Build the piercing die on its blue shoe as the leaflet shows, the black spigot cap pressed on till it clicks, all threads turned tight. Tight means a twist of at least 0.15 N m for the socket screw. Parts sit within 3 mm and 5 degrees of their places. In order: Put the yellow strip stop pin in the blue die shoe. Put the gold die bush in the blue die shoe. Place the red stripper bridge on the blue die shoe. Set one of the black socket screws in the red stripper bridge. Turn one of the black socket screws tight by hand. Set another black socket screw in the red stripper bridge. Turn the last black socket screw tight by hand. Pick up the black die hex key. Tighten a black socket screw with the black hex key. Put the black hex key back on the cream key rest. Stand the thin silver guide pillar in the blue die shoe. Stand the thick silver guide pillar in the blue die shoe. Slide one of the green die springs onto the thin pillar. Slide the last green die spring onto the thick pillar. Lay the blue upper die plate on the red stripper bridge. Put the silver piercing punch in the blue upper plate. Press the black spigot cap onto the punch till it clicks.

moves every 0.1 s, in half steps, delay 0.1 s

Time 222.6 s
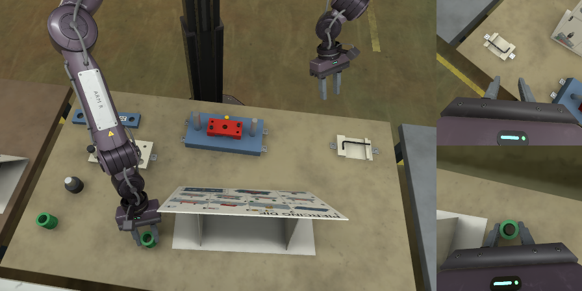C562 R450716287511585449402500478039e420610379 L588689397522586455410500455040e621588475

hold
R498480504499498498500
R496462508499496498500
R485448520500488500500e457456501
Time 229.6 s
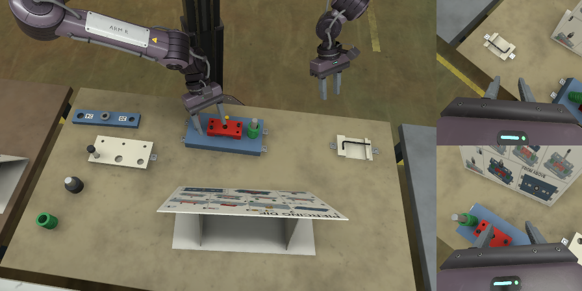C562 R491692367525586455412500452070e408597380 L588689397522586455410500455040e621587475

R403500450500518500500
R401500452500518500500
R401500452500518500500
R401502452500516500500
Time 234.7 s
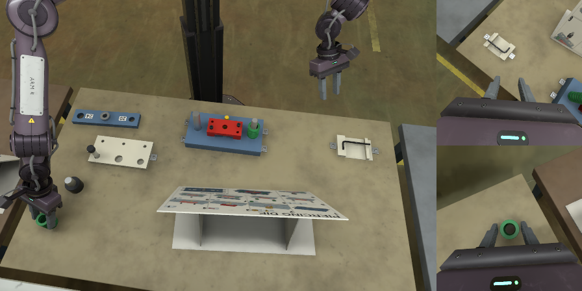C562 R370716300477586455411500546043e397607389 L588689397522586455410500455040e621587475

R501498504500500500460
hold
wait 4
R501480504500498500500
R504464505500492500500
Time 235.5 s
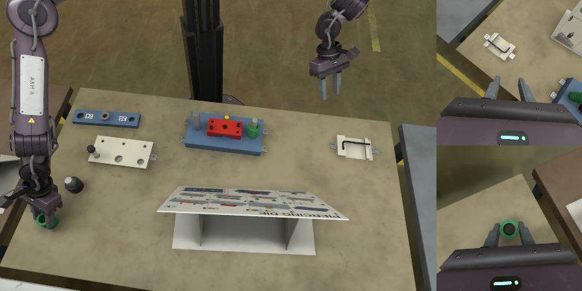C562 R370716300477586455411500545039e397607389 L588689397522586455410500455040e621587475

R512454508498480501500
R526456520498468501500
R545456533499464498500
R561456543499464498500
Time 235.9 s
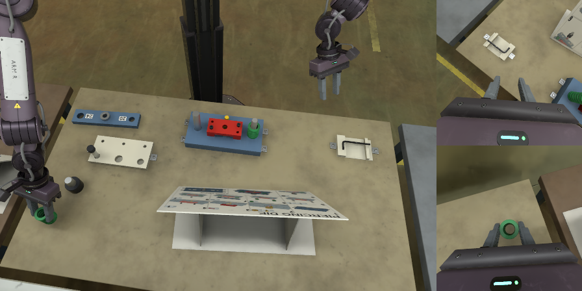C562 R374707303485586451404499529039e388598393 L588689397522586455410500455040e621587475

R577458553500464500500
R585462560500466500500
R587464563500470500500
R589466564502472499500
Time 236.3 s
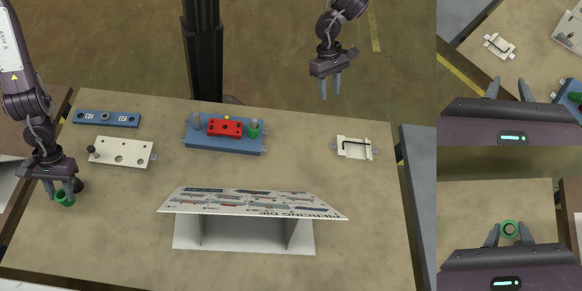C562 R391698315498586449400499503039e377589405 L588689397522586455410500455040e621587475

R589468564502474499500
R589470564500476500500
R587472566500476500500
R587472566500476500500
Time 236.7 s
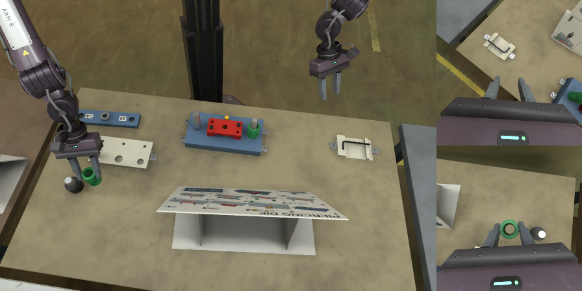C562 R410692329508586450401499484039e372587414 L588689397522586455410500455040e621587475

R588474567500478500500
R588474567499478498500
R587474566502478499500
R586476567502478499500
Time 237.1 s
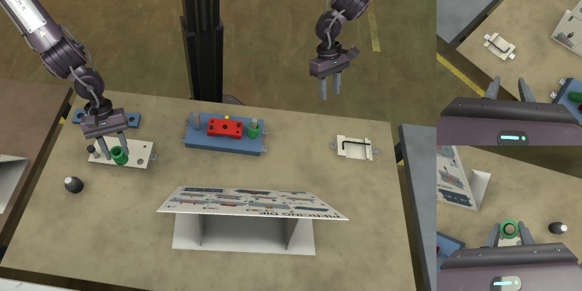C562 R430686343516586452406499467039e369586419 L588689397522586455410500455040e621587475

R587476566500478500500
R588476567500476500500
R587478568500474500500
R587480568500474500500
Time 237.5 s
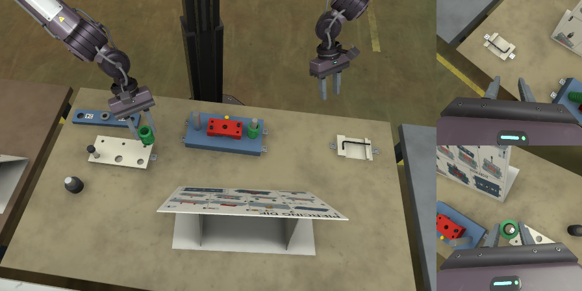C562 R449681357524586456413499451039e370586418 L588689397522586455410500455040e621587475

R588480570500472500500e523502455
R587482568500470500500e527500447
R583486564500468500500e533504445
R577496563502466499500e535506445
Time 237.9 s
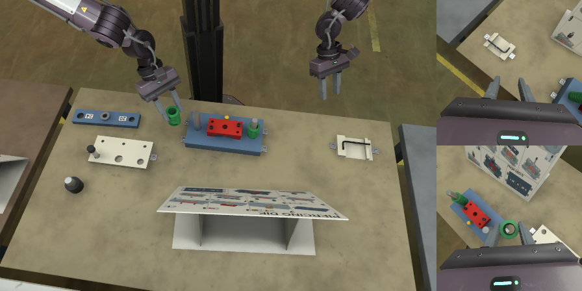C562 R468678372533586462426499433039e374587410 L588689397522586455410500455040e621588475

R563504552502464499500e530506455
R544510539500462500500e523504468
R525520524499468498500e517504483
R511526514499476498500e510506490
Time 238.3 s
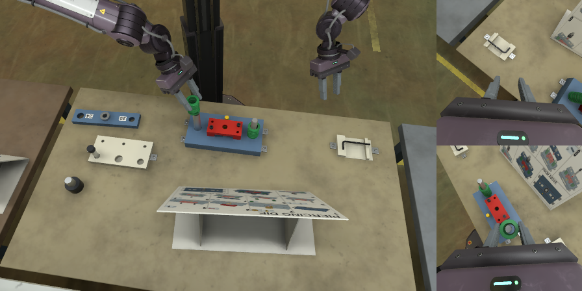C562 R481679382542586473447499415039e381588400 L588689397522586455410500455040e621587475

R501518507
R497504503500496500500
R498498501
hold
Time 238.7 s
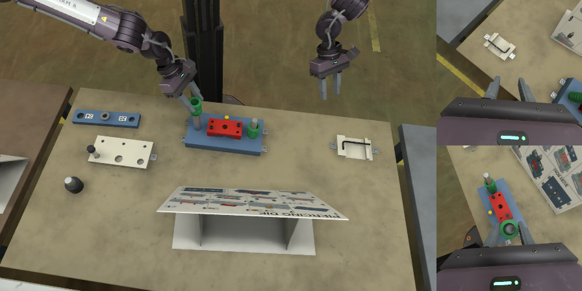C562 R482683383545586476454499411039e381589399 L588689397522586455410500455040e621587474

R498500501
R498504501
R500510503503500500500
R500514503
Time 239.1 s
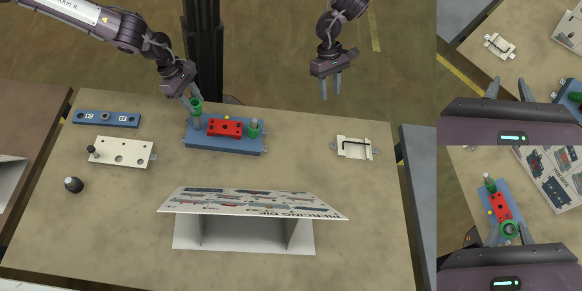C562 R482684383544586477454499411039e382589399 L588689397522586455410500455040e621587474

R498518501
R497526503
R498534504
R498544504
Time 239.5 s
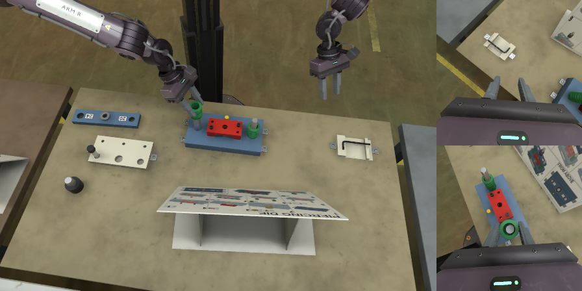C562 R482689383544587478454500411039e383591397 L588689397522586455410500455040e621587474

R500552503
R498554501e515530490
R498552501e515532493
R500546503e515528493
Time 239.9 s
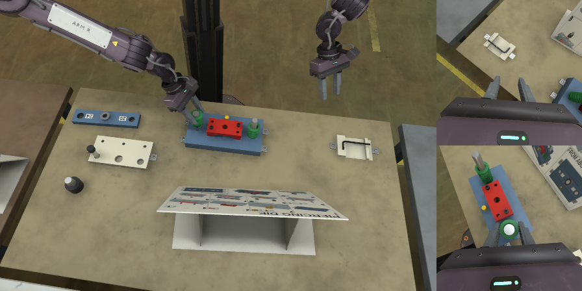C562 R482701383544587478454500411039e387596395 L588689397522586455410500455040e621587475

R498536504e515522493
R498520504
hold
hold
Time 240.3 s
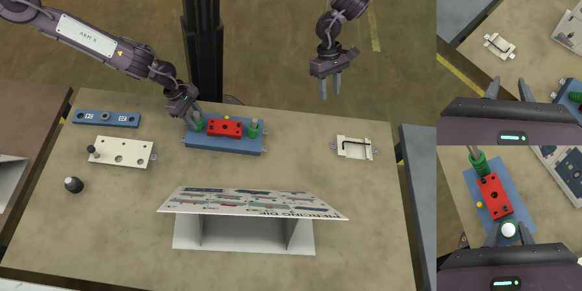C562 R482708383545587477454500411039e389601394 L588689397522586455410500455040e621588475

hold
R500502503500500500527
hold
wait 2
R500498500
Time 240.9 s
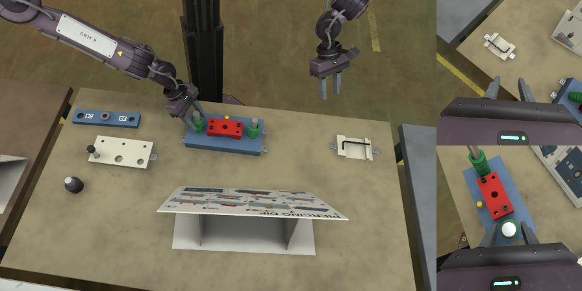C562 R482708383545587477454500411058e389601394 L588689397522586455410500455040e621588475

hold
R498498501
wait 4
R497500500
hold
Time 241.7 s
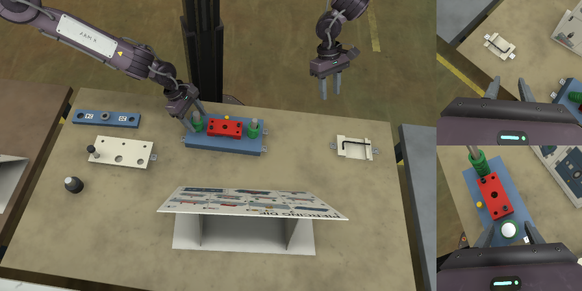C562 R482708383545587477454500411066e389601394 L588689397522586455410500455040e621588475

hold
hold
R488478507
R476456515500502500500
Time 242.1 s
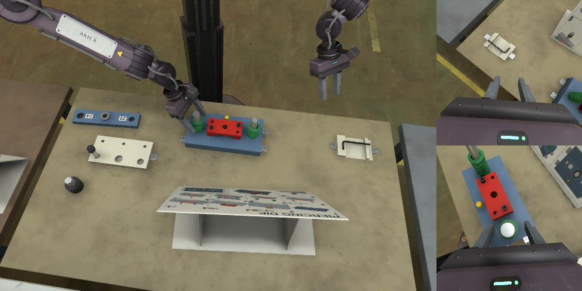C562 R482707383545587477454500411066e389601394 L588689397522586455410500455040e621588475

R470448514500512500500
R469452512501524502500
R466462509503540503500
R464474506503554503518
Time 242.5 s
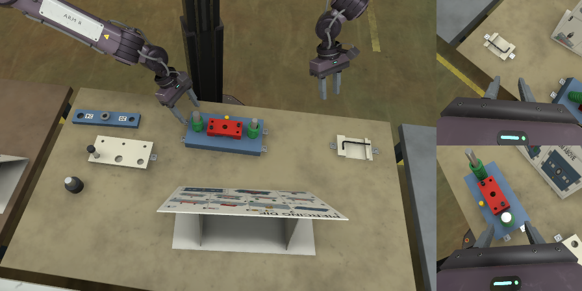C562 R475697385540587472443500418066e381596401 L588689397522586455410500455040e621588475

R455484505503562503500
R447490505503562503500
R438494507503562503500
R429500509501562502500
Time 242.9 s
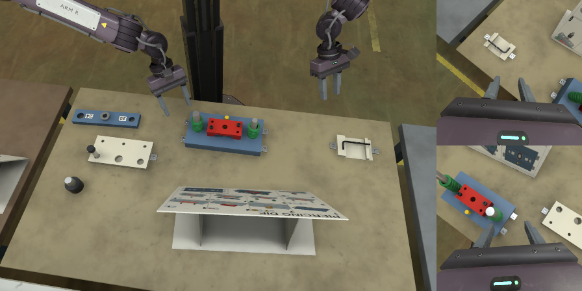C562 R465693386522589460412500453072e378595405 L588689397522586455410500455040e621588475

R422504509503562500500
R415508510504564502500
R411510511504562502500
R408512511503562500500
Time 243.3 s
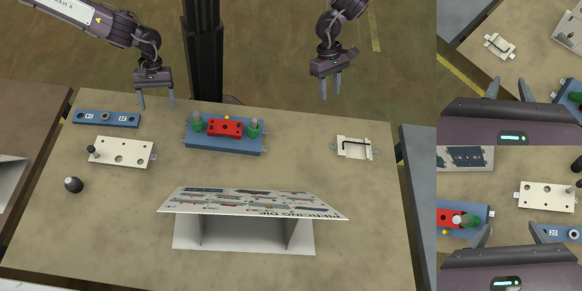C562 R447694388501590456400500499084e374594411 L588689397522586455410500455040e621588475

R405516513504564499500
R405518513504564499500
R408518513504562499500
R410518514504562499500
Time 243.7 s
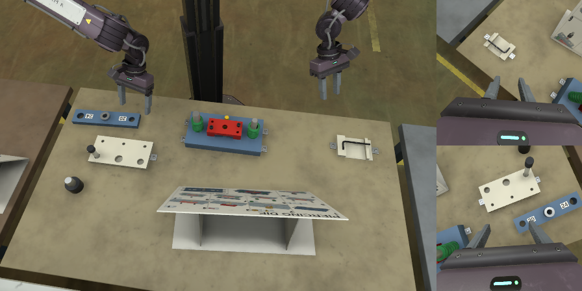C562 R427698390482591463411501545084e371591415 L588689397522586455410500455040e621588475

R416520514503564497500
R423522514503564497500
R433522513503562497500
R443522513503562497500
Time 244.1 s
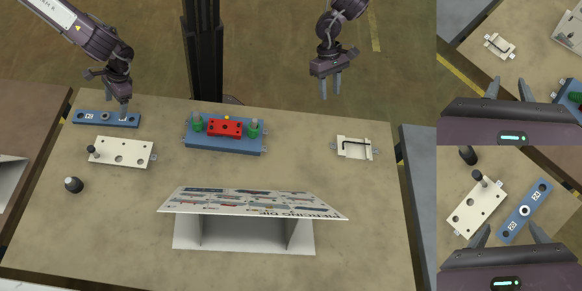C562 R409702392469593478442500582084e370590418 L588689397522586455410500455040e621588475

R453526512503564497500
R465528511500564497500
R476528509500560497500e511508473
R484528508500554497500e514512476
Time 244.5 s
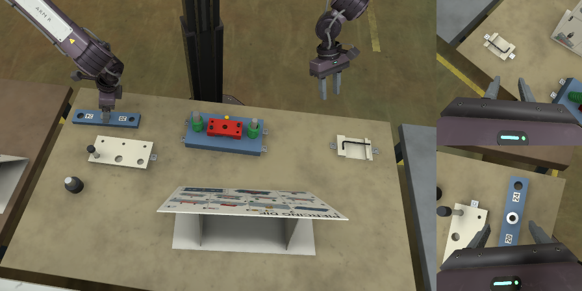C562 R400709395465594495487500599084e371591416 L588689397522586455410500455040e621588475

R493516504499534498500e507506484
Re503504495
hold
hold
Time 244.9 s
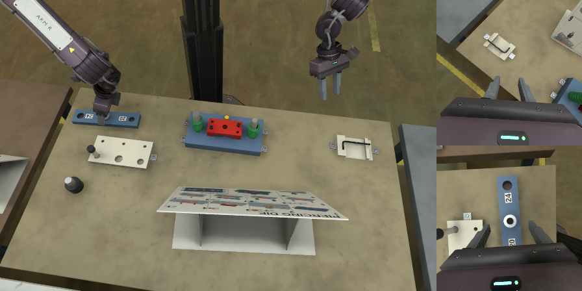C562 R398712395466594502507500600084e373593413 L588689397522586455410500455040e621588475

R497514503
R493532504
R488538504
R490538503
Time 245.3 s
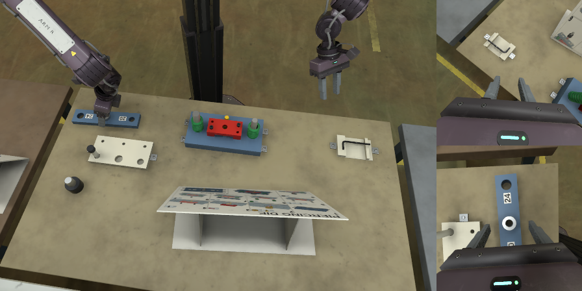C562 R397716395466594502507500600084e374594412 L588689397522586455410500455040e621588475

R491534505
R494528505
R497514503
hold
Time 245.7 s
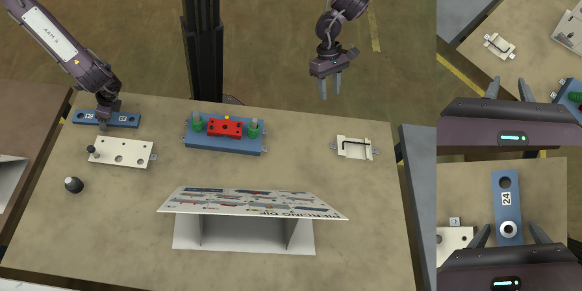C562 R396723396466594502507500600084e375597410 L588689397522586455410500455040e621588475

R498498501
R498498501500500500460
R500498503500500500460
R501500502500500500460
hold
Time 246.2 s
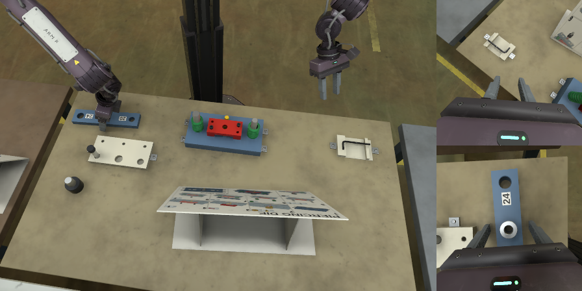C562 R395723396466594502507500600083e375597410 L588689397522586455410500455040e621588475

R500498503500500500460
R500498503500500500460
R500498503500500500490
R500498503500500500490
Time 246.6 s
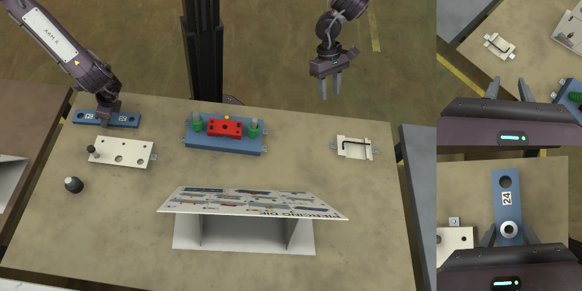C562 R396724396466594502507500600054e375598409 L588689397522586455410500455040e621588475

R500498503500500500490
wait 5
R500488503
R500476503
R501466502
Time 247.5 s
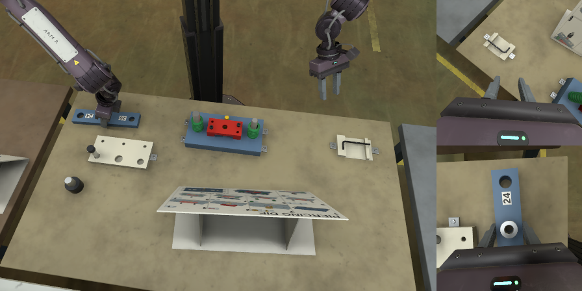C562 R395723396466594503507500600054e375597410 L588689397522586455410500455040e621588475

R505460503
R516446510
R527444517500502500500
R542452523
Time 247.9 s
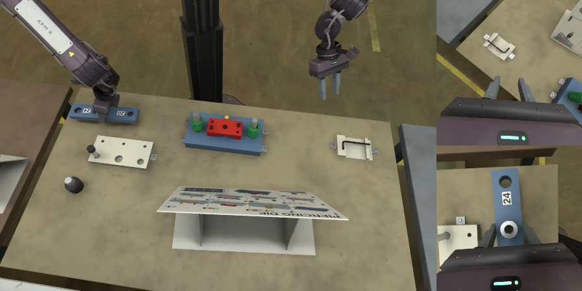C562 R397715397466594503507500600054e373594413 L587689397523586455410500455040e621588475

R552460529
R566464527498500501500
R571468524
R576470523500500500500e538528451
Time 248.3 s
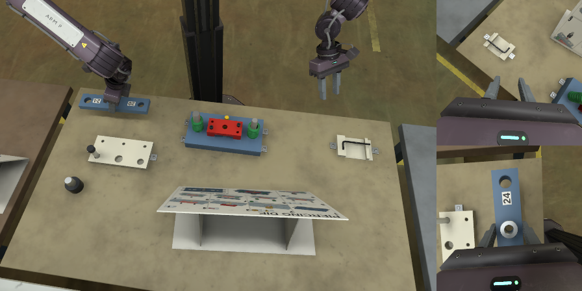C562 R409708402466594503509500600054e374595411 L587689397523586455410500455040e621587475

R576472520e547526444
R576472518500500500500e557528440
R578474516e568524434
R578474514e578510428
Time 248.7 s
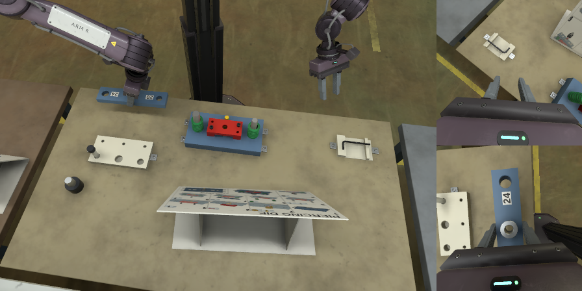C562 R425704406466594503510500600054e384601399 L588689397522586455410500455040e621587475

R577474512500500500500e587500429
R579476508e593496434
R579476505e597490442
R578476504500500500500e599482450
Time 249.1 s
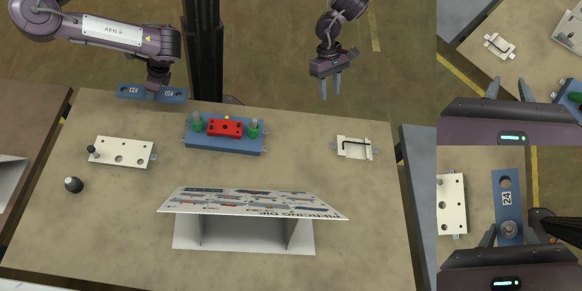C562 R442701408466594503510500599054e403603384 L588689397522586455410500455040e621588475

R578476504e601472456
R578476501e603466465
R577476499e601462475
R577476496e597456483
